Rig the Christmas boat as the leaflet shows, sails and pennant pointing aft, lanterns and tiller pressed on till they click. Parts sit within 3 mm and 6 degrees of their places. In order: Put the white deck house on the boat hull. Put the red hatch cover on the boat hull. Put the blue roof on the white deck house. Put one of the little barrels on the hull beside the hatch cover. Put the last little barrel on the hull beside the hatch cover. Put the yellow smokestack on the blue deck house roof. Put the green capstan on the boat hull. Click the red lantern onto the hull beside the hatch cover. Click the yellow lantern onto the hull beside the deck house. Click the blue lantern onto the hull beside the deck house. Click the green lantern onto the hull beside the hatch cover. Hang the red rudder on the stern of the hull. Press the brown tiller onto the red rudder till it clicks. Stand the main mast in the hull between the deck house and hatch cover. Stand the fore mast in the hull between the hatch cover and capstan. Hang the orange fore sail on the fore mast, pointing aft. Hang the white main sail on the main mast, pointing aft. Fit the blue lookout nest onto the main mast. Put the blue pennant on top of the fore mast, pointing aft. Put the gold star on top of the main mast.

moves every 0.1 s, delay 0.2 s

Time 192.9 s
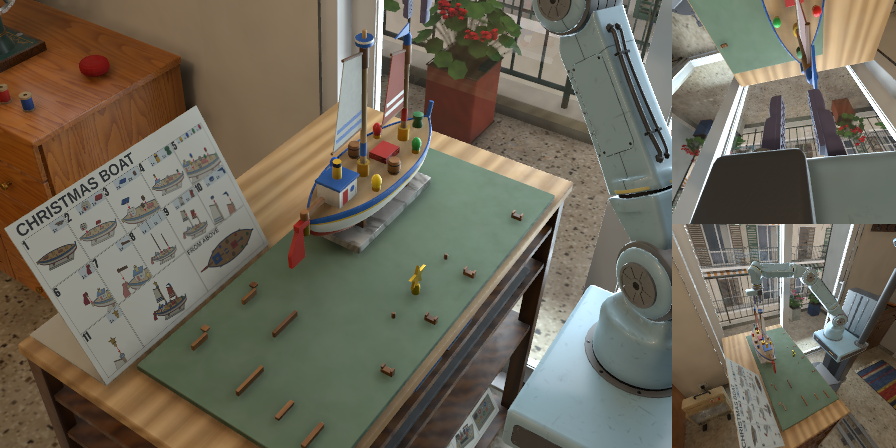C541 R540667581502600504418499557023e586623515

R512530467503500498500
R513534463504500497500
R511537460505500496500
R509542456505500496500
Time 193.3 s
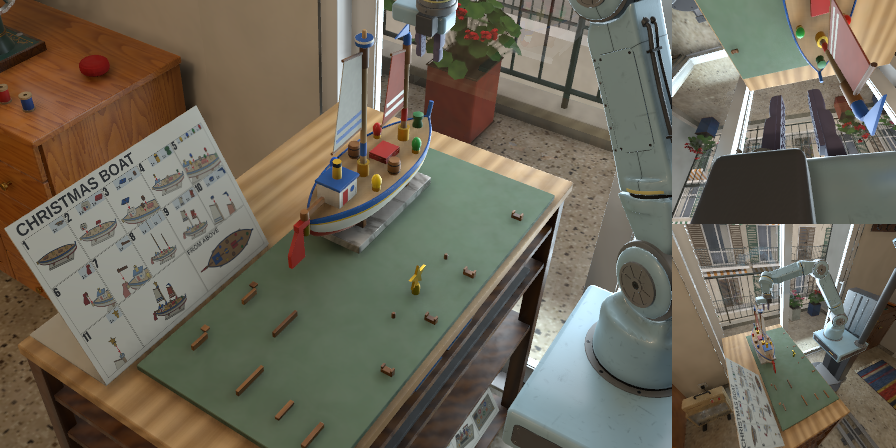C541 R546680567505599509418499557023e593612503

R508545453505500496500
R506544453506500496500
R503545453506500495500
R501545453505501495500
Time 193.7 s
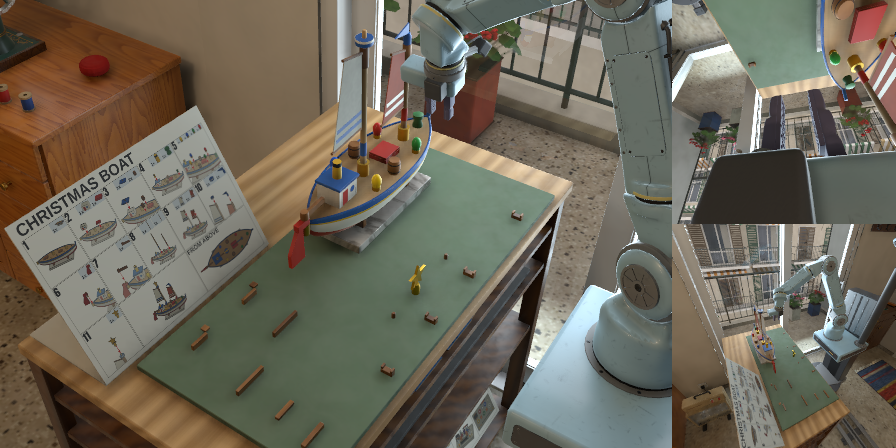C541 R550699548511598517418499557023e595606492

R499546454505501496500
R496545455506500496500
R491544456505500496500
R486542459505500497500
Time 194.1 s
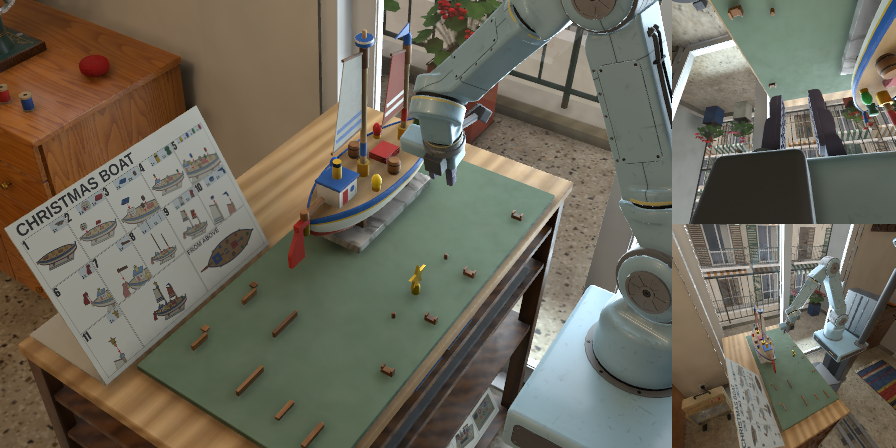C541 R551719527518595525418500558023e587607486

R482539465504500498500
R479539470503500498500
R481537479503501498500
R489533489
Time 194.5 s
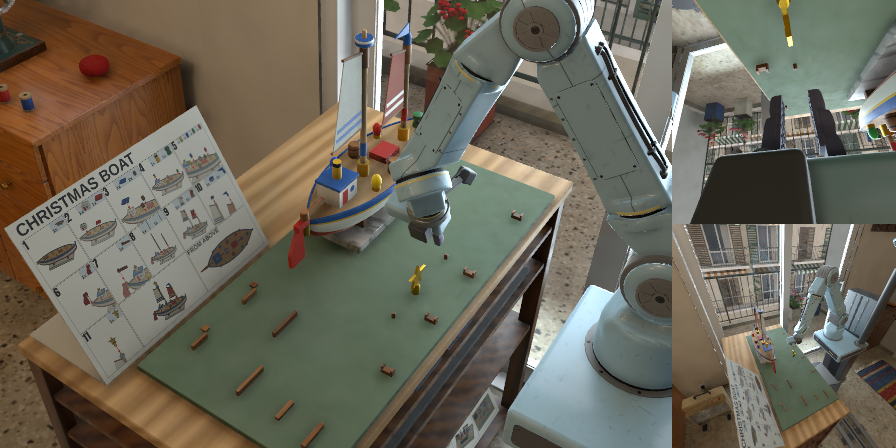C541 R544737510522592532418500557023e568614483

R496524496501500499500
R499512499
hold
hold
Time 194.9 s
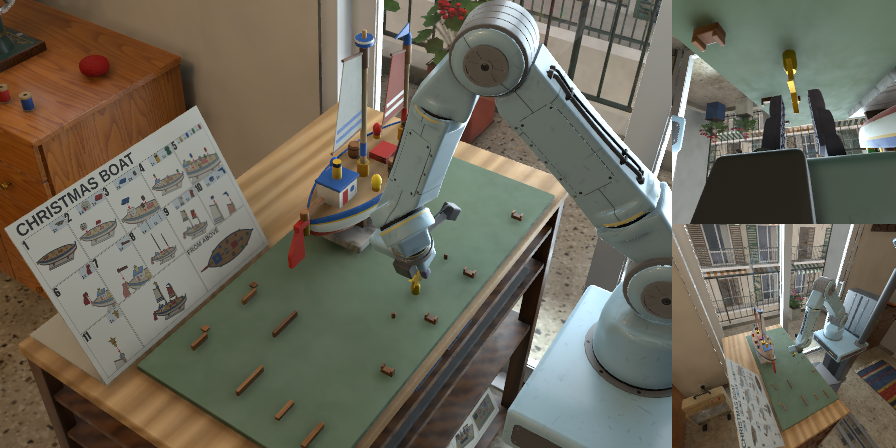C541 R540750506525591534419501558023e553625480

hold
R500509501
R500518501
R499522501
R500520501501500501500
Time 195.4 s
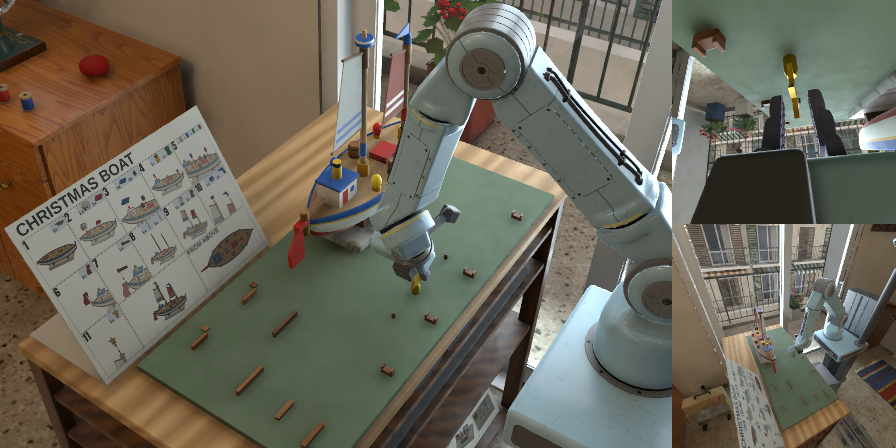C541 R540751506524591534419500558023e551627480

R500514500
R499507500
hold
R500501500
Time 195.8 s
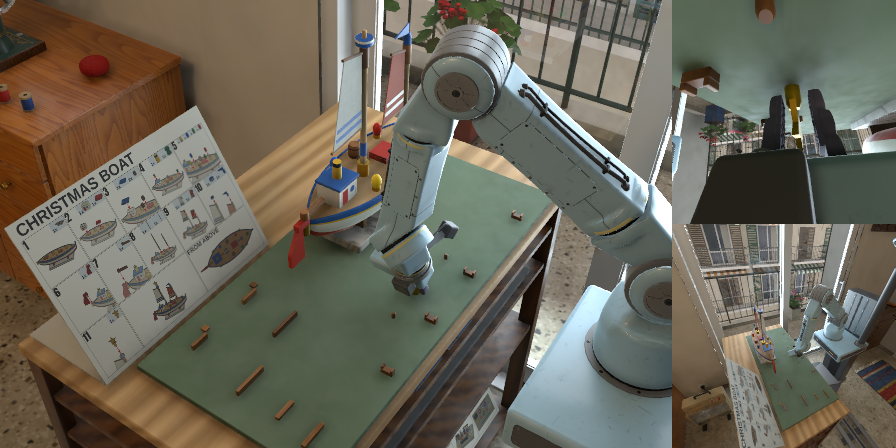C541 R540760506524591535419499558023e544634480

R500500500500500500483
hold
hold
hold
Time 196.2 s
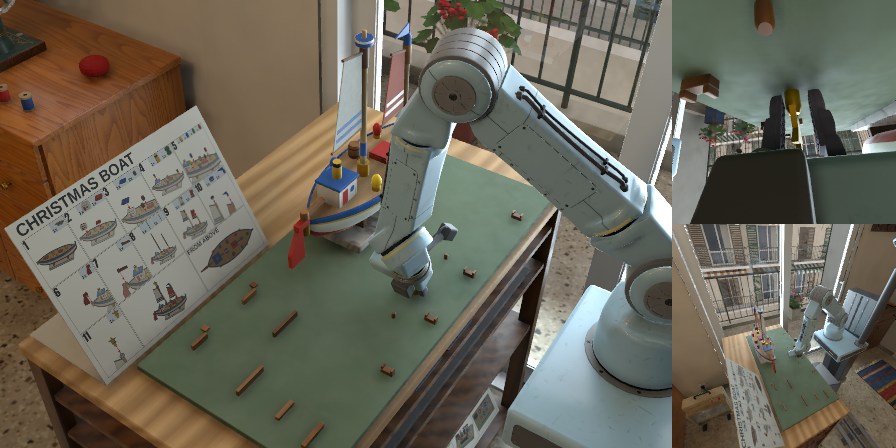C541 R540760506524591535419499558021e543634479

hold
hold
R501487500
R502473501
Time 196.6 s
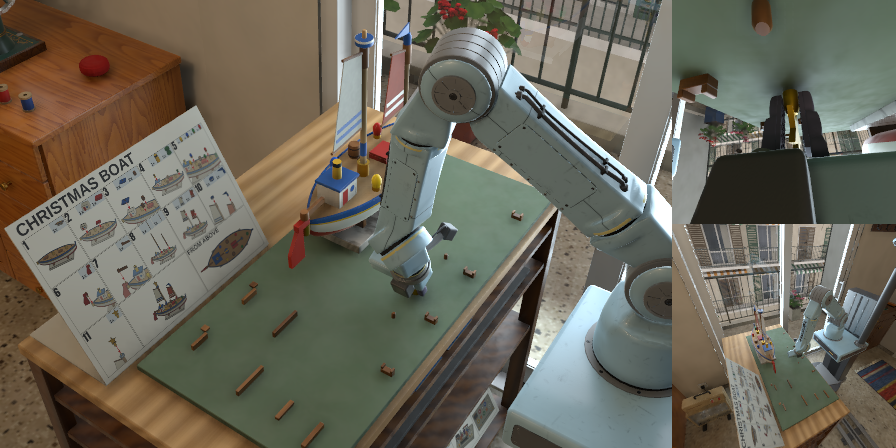C541 R540760506524591535419499558014e544634480

R507458504499500500500
R510447508
R509444514500500499500
R506445518
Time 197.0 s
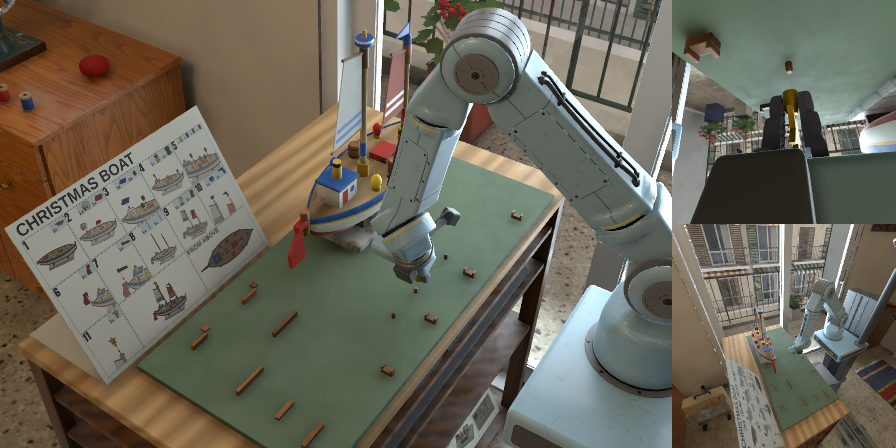C541 R541749507524591534418499558014e553625480

R500444523
R494441528
R490440530
R488442530501500499500
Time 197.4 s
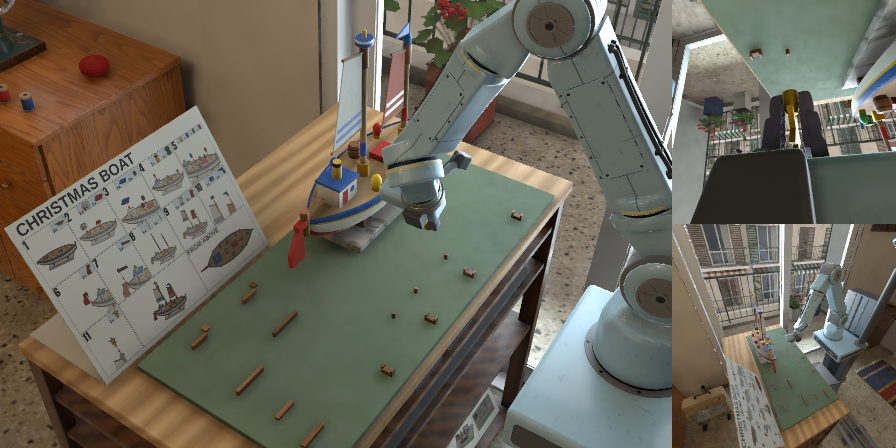C541 R543724515524591535418500558014e573610480

R486443531
R484444532
R482445532
R480445533501500500500
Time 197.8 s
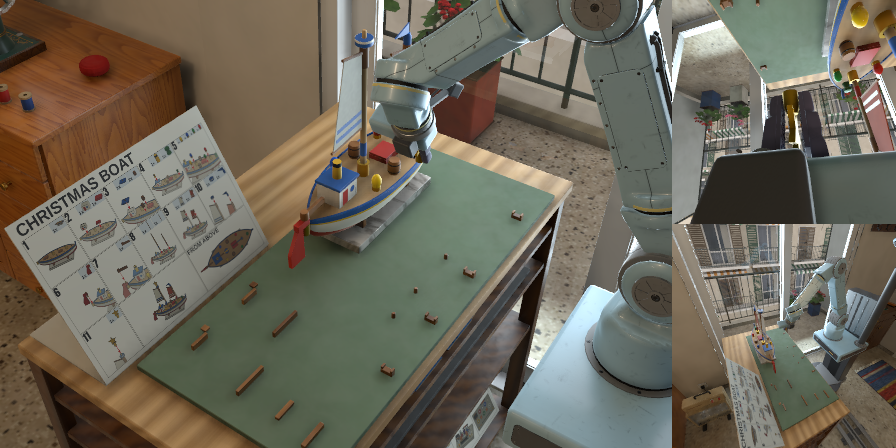C541 R538698528525590535418500558014e584605478

R478448534
R476449534
R476454532501500499500
R477460529
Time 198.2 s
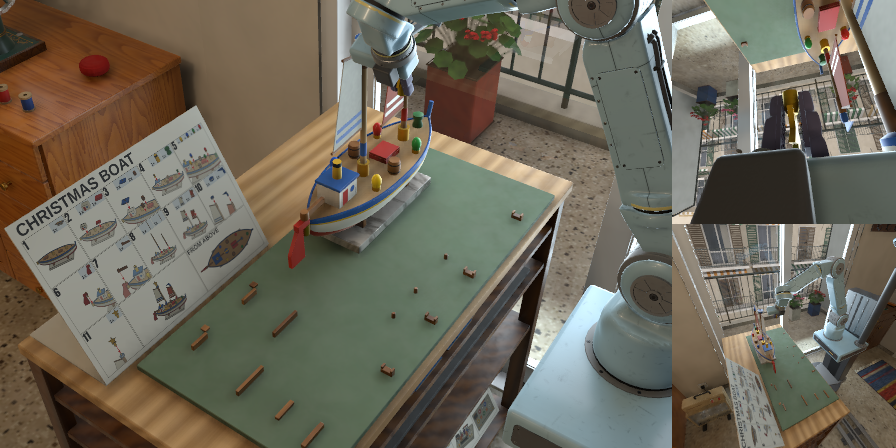C541 R529674542524590536418499558014e583606481

R478467526
R481476523
R486491517
R491509510
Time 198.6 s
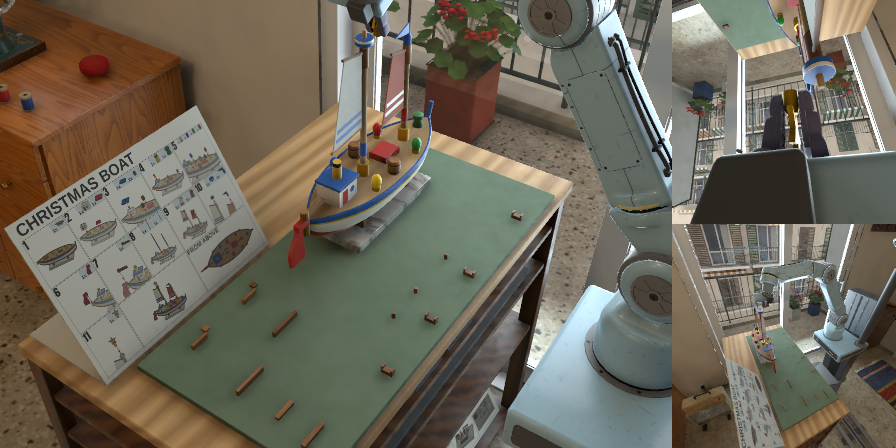C541 R519656554525590536418500558014e573614489

R495515505
R498509502
hold
hold
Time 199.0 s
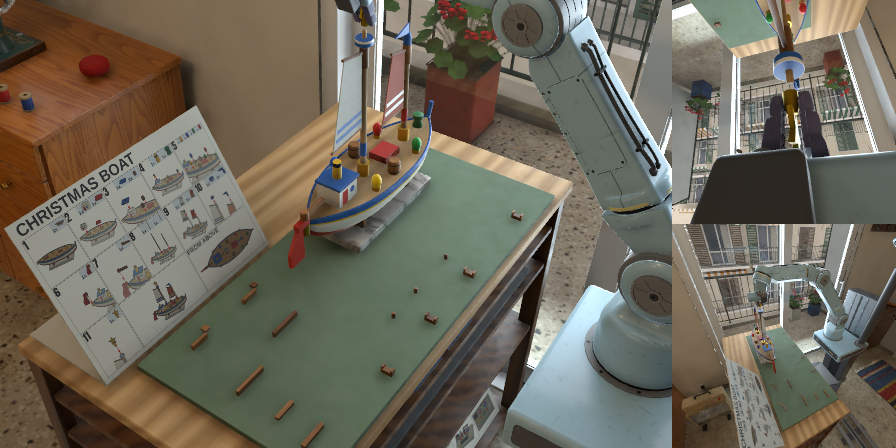C541 R515656559525590536418500558014e568619493

hold
R499501500
R500502500
R500503500
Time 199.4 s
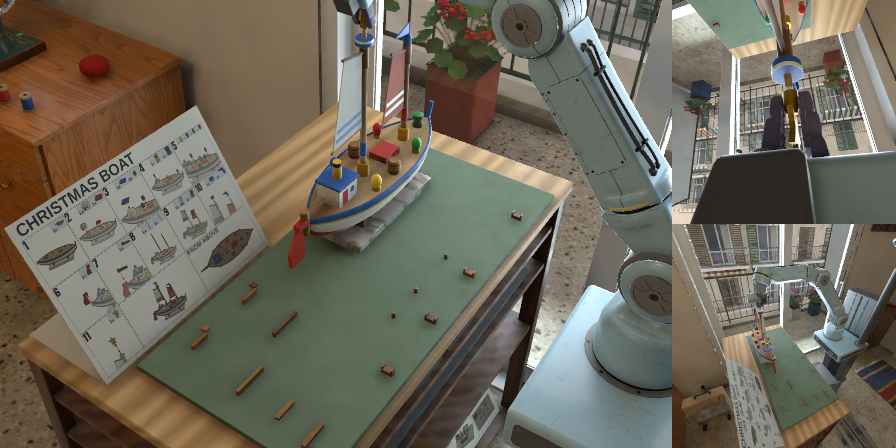C541 R515657559525590536418500558014e568619493

R500504500
R500505500
R500505500
R500505500500501500500
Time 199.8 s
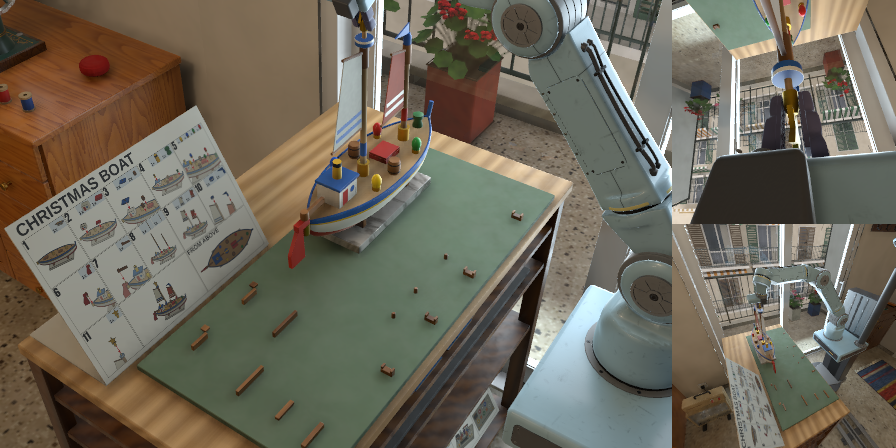C541 R515658559525590536418500558014e568619493

R500505500
R500506501
R500506500
R500504500
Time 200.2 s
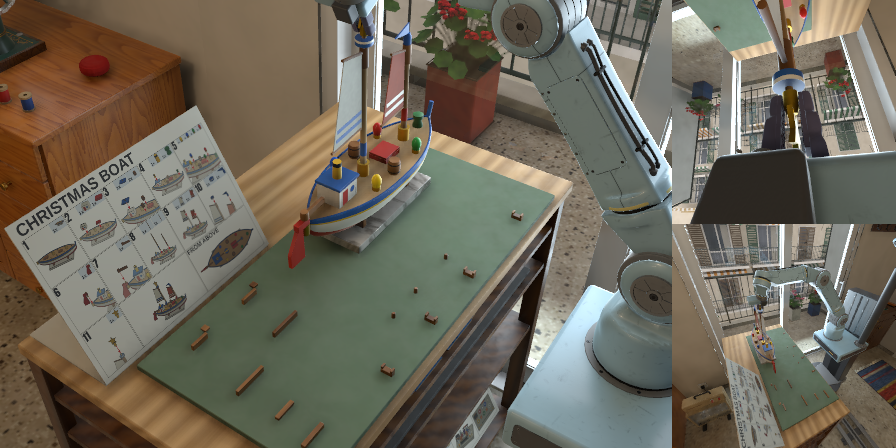C541 R515660559525590536419500558014e568619493

hold
hold
R500501500500500500510
R500500500
R501500499
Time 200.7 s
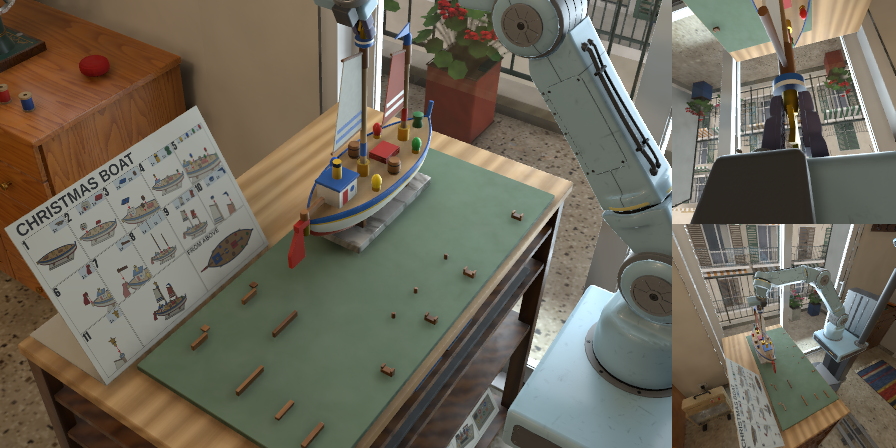C541 R515661559525590536419499558014e568619493

R503498498
R503487499
R501475500
R500463499
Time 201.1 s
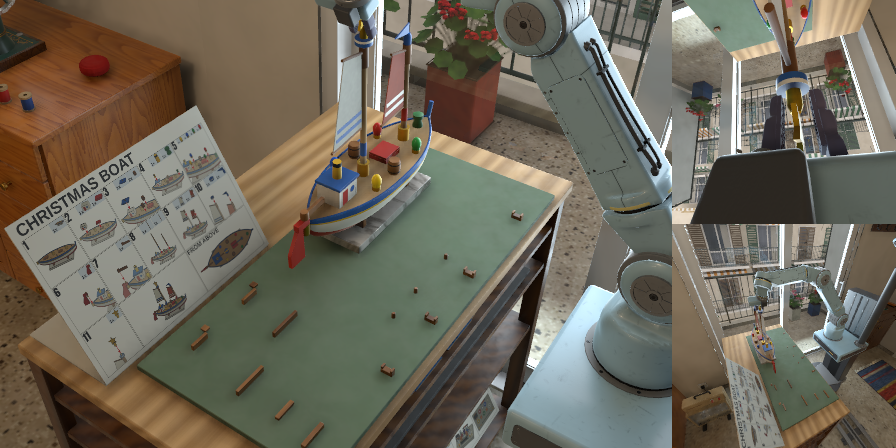C541 R516661559525590536419500558024e569618492

R503456497500500500540
R512461491500500500540
R522471485500500499540
R532482478500500499538
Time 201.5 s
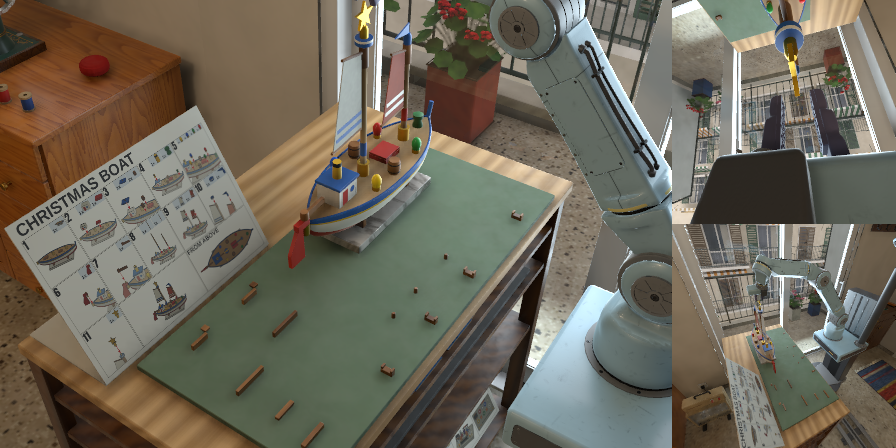C541 R517644558525590537419499558028e567619492

R536494475
R540500472
R542501470
R538501473
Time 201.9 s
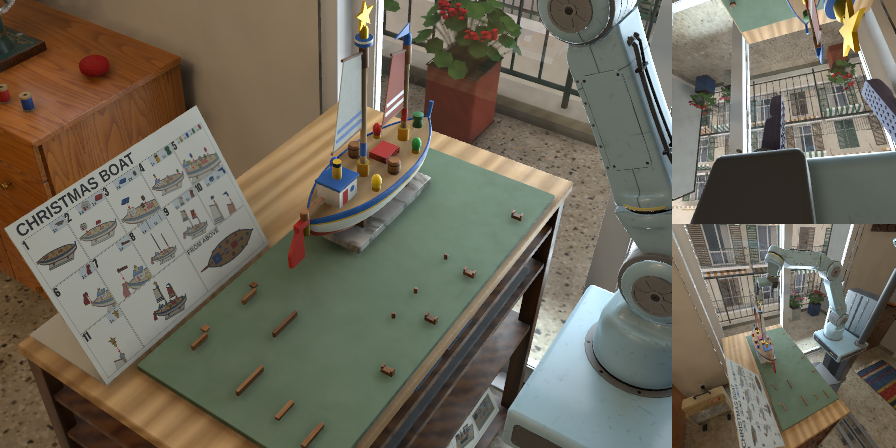C541 R531638548526589537419500558072e579608483

R529501479
R517501488
R506500495
hold
